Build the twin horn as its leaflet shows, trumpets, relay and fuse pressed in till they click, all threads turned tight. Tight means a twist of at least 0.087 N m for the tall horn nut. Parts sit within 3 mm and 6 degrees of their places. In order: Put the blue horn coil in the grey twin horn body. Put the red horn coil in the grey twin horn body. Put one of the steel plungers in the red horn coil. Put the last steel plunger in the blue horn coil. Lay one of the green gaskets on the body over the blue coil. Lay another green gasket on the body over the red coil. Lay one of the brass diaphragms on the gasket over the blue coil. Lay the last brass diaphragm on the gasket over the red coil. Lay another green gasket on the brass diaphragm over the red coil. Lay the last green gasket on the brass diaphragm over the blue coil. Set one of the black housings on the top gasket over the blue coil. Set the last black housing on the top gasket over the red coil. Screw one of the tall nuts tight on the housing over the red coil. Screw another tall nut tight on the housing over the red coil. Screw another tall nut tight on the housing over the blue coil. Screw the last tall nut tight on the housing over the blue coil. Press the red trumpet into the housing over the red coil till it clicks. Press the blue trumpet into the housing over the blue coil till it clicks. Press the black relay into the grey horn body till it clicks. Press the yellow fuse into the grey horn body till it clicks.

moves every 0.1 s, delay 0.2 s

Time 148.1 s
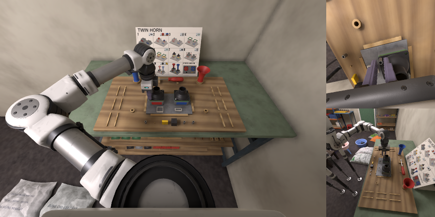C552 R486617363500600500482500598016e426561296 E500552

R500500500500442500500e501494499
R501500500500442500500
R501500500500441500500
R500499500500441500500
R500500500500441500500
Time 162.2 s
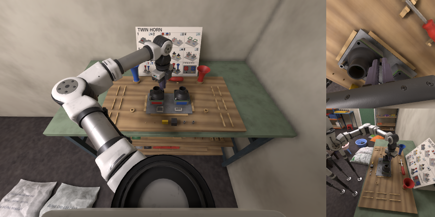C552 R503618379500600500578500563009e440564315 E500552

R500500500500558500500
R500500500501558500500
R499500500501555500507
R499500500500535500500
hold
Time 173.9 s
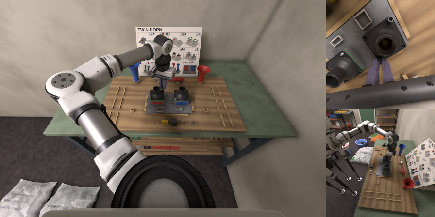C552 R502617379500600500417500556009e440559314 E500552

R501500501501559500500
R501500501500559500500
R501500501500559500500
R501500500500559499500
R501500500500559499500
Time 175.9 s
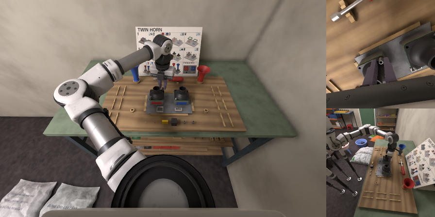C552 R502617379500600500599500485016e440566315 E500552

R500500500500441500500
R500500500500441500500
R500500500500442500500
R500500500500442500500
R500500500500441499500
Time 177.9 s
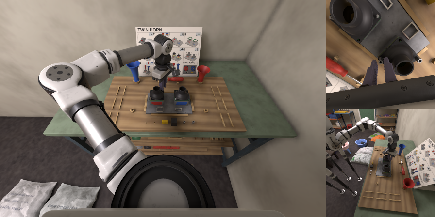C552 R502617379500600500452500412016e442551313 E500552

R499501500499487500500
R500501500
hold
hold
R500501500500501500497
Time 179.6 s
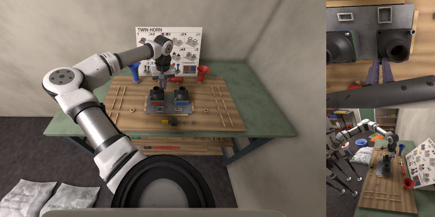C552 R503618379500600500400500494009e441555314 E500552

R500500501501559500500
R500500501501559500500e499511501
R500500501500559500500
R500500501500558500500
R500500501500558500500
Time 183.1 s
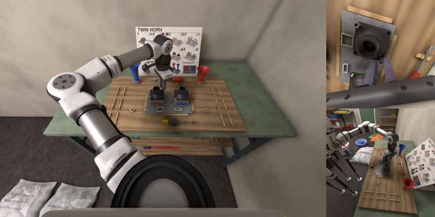C552 R503617379500600500445500584016e440559314 E500552

R501500500500441500500
R500500500500441500500
R500500500500441500500e501493499
R500500500500442500500
R500500500500442500500
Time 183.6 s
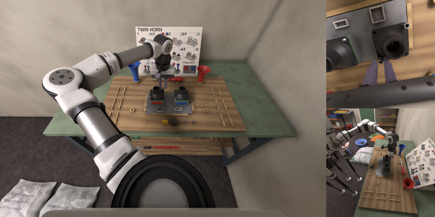C552 R502617379500600500402500479016e441554314 E500552

R501500500500441500500
R500500500500441500500
R500501500500441500500e502494500
R500501500500445500484
R500502500500465500500
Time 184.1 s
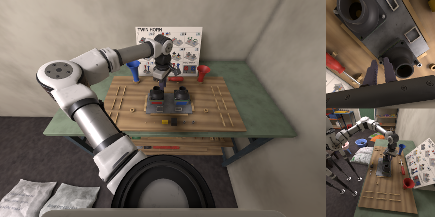C552 R502617380500600500463500407016e442550313 E500552

R500502500
hold
hold
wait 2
R500501500500525499500
R500501500500549500500
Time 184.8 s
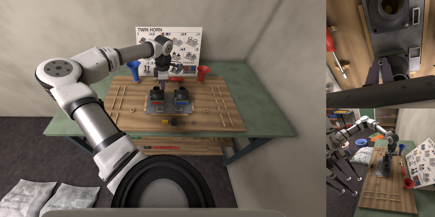C552 R503617379500600500504500400009e443548313 E500552

R500501500500559500500
R500501500500560500500
R500501500500560500500
R500501501500560500500
R500501501500560500500
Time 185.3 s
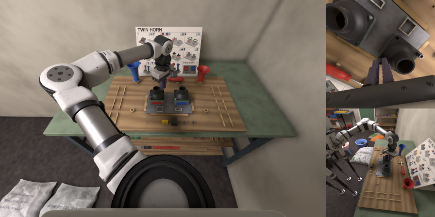C552 R503617379500600500424500435009e442552313 E500552

R500501501500560500500
R500501501500560499500
R500501501500560499500
R500500501501560500500
R500500501501560500500
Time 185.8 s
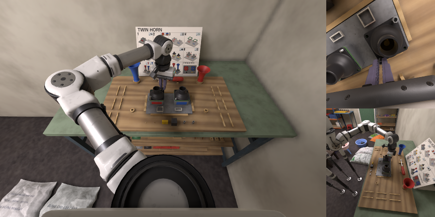C552 R503618379500600500412500548009e441558314 E500552

R500500501500560500500
R500500501500559500500
R500500501500559500500
R500500501500560500500
R500500500500560499500
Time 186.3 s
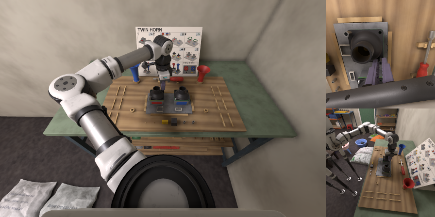C552 R503618379500600500504500600009e440561315 E500552

R500500500500559499500
R500500500500559500500
R500500500501557500500
R500500500501545500500
R500500500500531500500
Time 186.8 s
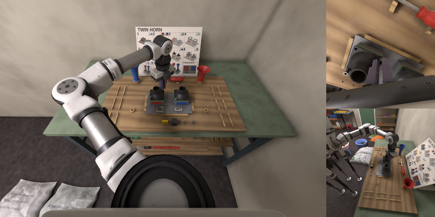C552 R503618379500600500585500552009e440564315 E500552

R500500500500520500500
R500500500500514500500
R500500500500508500500
hold
hold
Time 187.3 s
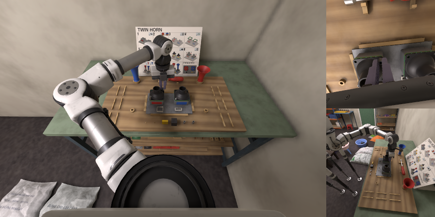C552 R503618379500600500600500508009e440565315 E500552

R500500500500500500510
R500500500500500500507
hold
hold
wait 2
R500499500
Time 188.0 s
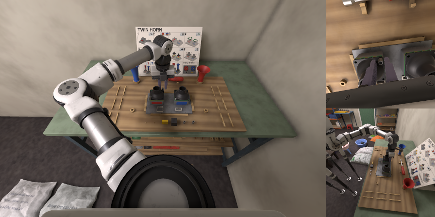C552 R503618379500600500600500508016e440565315 E500552

R500493500
R501486499500498500500
R506483492500486500500
R512485485500472500506
R516494480500462500500
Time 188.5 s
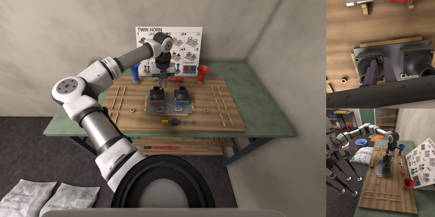C552 R503614379500600500599500512016e440563315 E500552

R519504477500457500500e499499499
R520509476500455500500
R520509476500455500500
R520509476499454500500
R520509476499454499500
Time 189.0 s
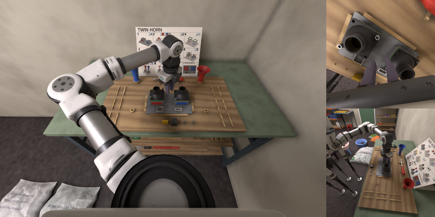C552 R514614366500600501559500581022e440560314 E500552

R520509476500454499500
R520509476500454500500
R520508477500454500500
R520508477500455500500
R519509476500455500500
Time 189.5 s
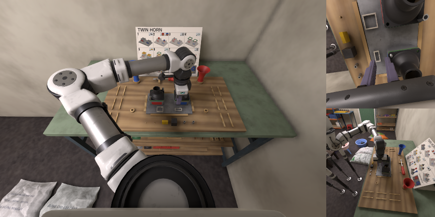C552 R523618355500600500487500599022e442557315 E500552

R519509476500454500500
R520509476500454499500e510496507
R520509477500455499500
R519508478500456500500
R517508479500459500500
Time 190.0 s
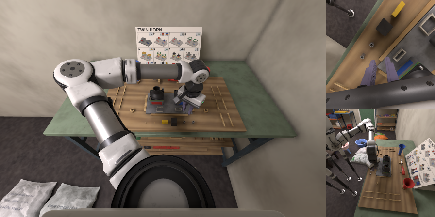C552 R535623341500600500413500549022e448552319 E500552

R513509483500469500500
R509508490500480499500
R504505495500490499500
R501502499
hold
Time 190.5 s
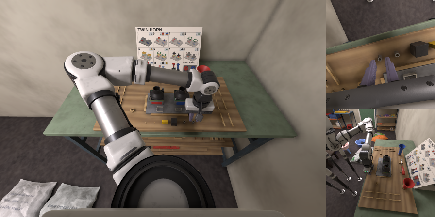C552 R541627333500600500400500503022e453549322 E500552

hold
R500504500
R500508500500501500500
R500510499
R500509499500501500485
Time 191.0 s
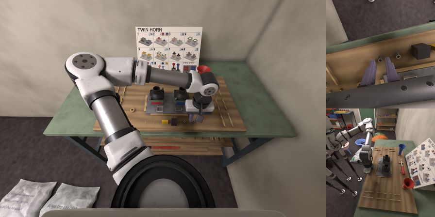C552 R541628333500600500400500502022e454550322 E500552

R501506500
hold
R500501500
hold
hold
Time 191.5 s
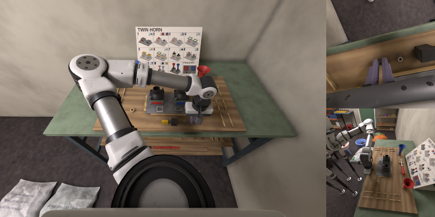C552 R541632333500600500400500503009e454551323 E500552

R500500500500500500497
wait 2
R500492500
R499482501500498501500
R493474510500487500500
R485471520500474500500
R479475528499464500500e487488485
R477481533499458500500e488494488
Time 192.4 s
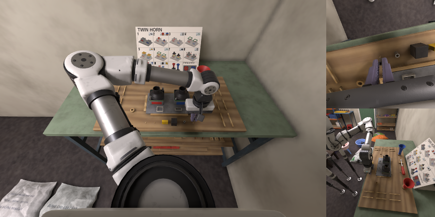C552 R540625335500600501400500495009e453548321 E500552

R475485535500456500500e488506492
R475486535501456500500e490505493
R476488534500457500500
R478488531500460500500
R483493523500470501500
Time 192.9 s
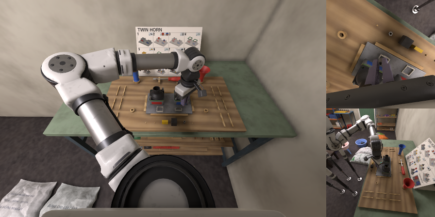C552 R526614354500600500437500423009e445545314 E500552

R489498515500481501500
R496500508500491500500
R499500503501497500500
hold
hold
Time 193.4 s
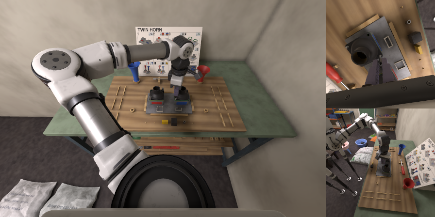C552 R520611363500600500473500404009e445542313 E500552

R501508499
R501515500
R501515500
R500511500
R500506500
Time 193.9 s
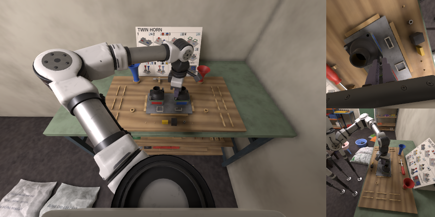C552 R520615363500600500472500404009e445544314 E500552

hold
hold
R500501500500524500500
R500501500500548500500
R500501500499558500500
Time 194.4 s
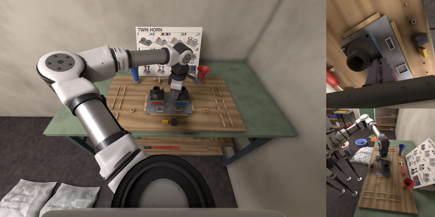C552 R520617363500600500472500404009e446545314 E500552

R500501500500559500500
R500501500500559500500
R500501500500559500500
R500501500500559500500
R500501500500559500500
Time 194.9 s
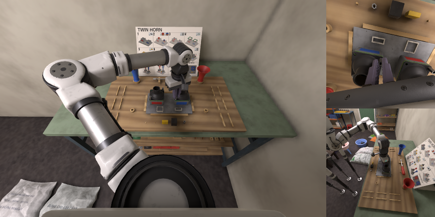C552 R520617363500600500405500470009e444551315 E500552

R500501500500558500500e498515502
R500501500500558500500
R500501500500559500500
R500501500499559500500
R500501500499559500500
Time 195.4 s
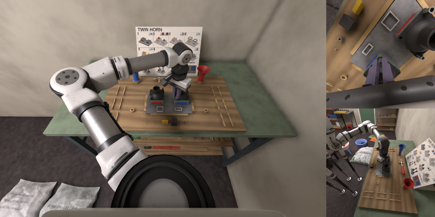C552 R520617363500600501436499577009e443558316 E500552

R500501500500559500500
R500501500500559500500
R500501500500559500500
R500501500500559500500
R500501500500559500500
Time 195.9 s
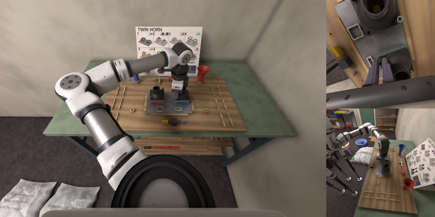C552 R520617363500600500538500592009e443563317 E500552

R499501500500558500500
R499501500500558500500
R499501500500559500500
R499501500500559501500
R499501500500558501500
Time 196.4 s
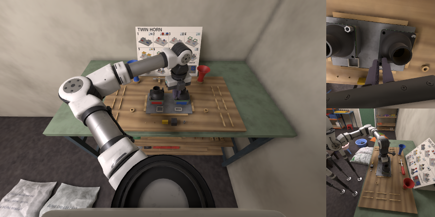C552 R520617363500600500598500521009e442565317 E500552

R499501500500554500507
R499501500500535500500
hold
hold
R500499500500496500500
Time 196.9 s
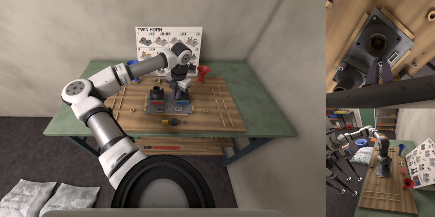C552 R520617363501600500574500433009e443568318 E500552

R500498500500476500500
R500497501500454500500e500498500
R500498500500443500500
R500499500500441500500
R500499500500441500500
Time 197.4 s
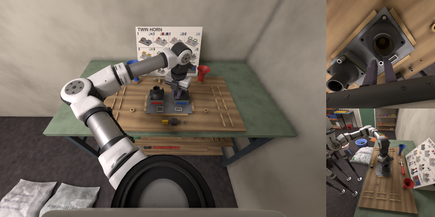C552 R520617363500600500592500461016e443567318 E500552

R500499500500441500500
R500500500500441500500
R500500500500442499500
R500500500500442499500e500495499
R500500500500441500500
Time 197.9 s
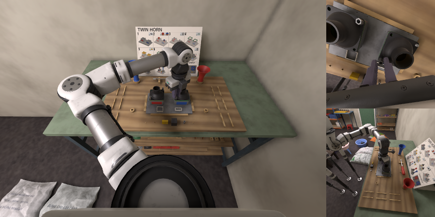C552 R520617363499600500577500564016e443563317 E500552

R500500500500441500500
R500499500500441500500
R500499500500441500500
R501500500500441499500e501493499
R500500500500441500500
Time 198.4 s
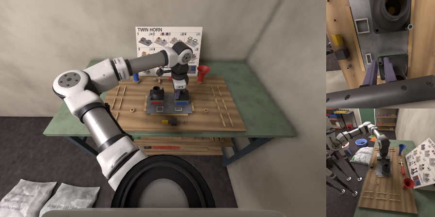C552 R520617363499600500479500598016e443559317 E500552

R500500500500441500500
R500500500500442500500
R500500499500442500500e501491498
R500499500500441500500
R500500500500441500500
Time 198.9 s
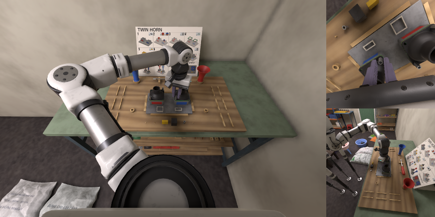C552 R520616363500600500404500527016e444553316 E500552

R500500500500441500500
R500500500500441500500e503488498
R500500500500441500500
R500501500500445500491
R501501500500466500500
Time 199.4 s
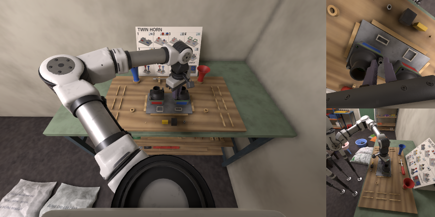C552 R520616363500600500432500427016e445547314 E500552

R501501499500488500500
R500501500500498500500
hold
hold
R500501500500500500497
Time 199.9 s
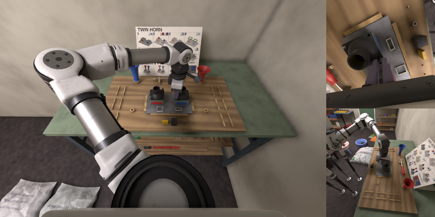C552 R520617363500600500478500402009e446543314 E500552

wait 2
R500501500500525500500
R500501500500549500500
R500501500500558500500
R500501500500559500500
R500501500500560500500
R500501500500559500500
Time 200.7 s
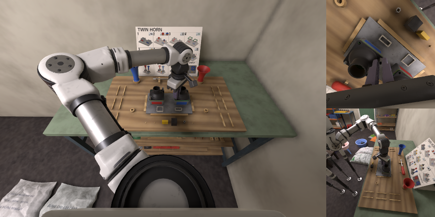C552 R520617363500600500430500429009e445547314 E500552

R500501500500559500500
R500501501500559500500
R500501501500559500500
R500501501500559500500
R500501500500559500500
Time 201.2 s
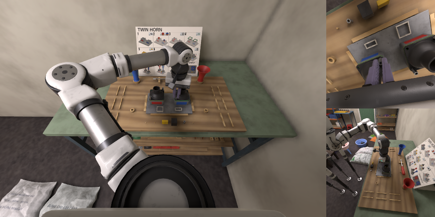C552 R520617363500600500405500530009e444553316 E500552

R500501500500559500500
R500501500500559500500
R500501500500559500500e499514502
R500501500500559500500
R500501500500559500500
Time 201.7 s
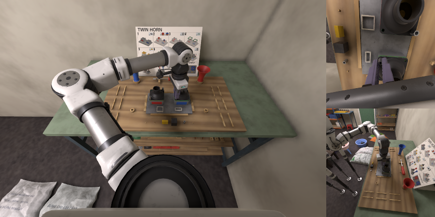C552 R520617363500600500483500598009e443559317 E500552

R500501500499558500500
R500501500499558500500
R500501500500559500500
R500501500500559500500
R499501500500559500500
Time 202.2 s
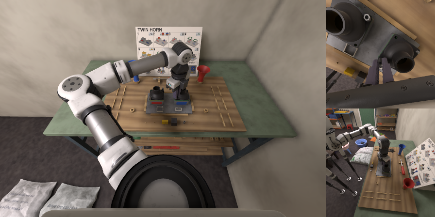C552 R520617363500600500579500561009e443564317 E500552

R499501500500559500500
R499501500500558500500
R499500500500554500507
R499500500500535501500
hold
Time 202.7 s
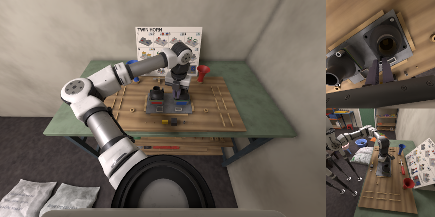C552 R520617363500600500586500449009e443568318 E500552

hold
hold
R500500500500500500500
R500500500500496500500
R500499500500476500500
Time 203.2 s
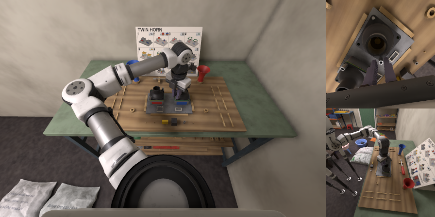C552 R520617363500600500574500432016e443568318 E500552

R500498500500454500500
R500498500500443500500e499496499
R500499500500441500500
R500500500500441500500
R500500500500441500500
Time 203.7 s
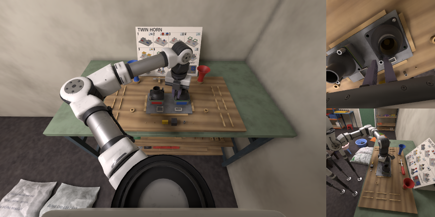C552 R520616363500600500600500493016e443565318 E500552

R500500500500441500500
R500500500500441499500
R500500500500442499500e500496499
R500500500500442500500
R501500500500441500500
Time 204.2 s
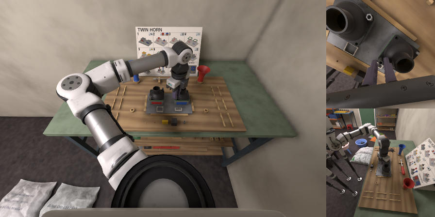C552 R520616363500600500561500579016e443562317 E500552

R501500500500441500500
R500500500500441500500
R500500500500441500500
R500500500500441500500e500492498
R500500500500441500500
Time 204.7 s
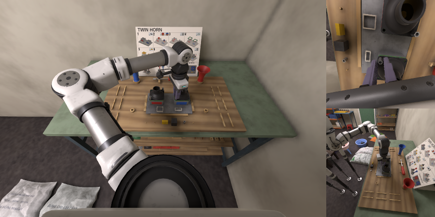C552 R520616363500600500458500591016e443557316 E500552

R500500500500441500500
R500500500500442500500
R500500500500442500500
R500500500500441500500e502489498
R500500500500441500500
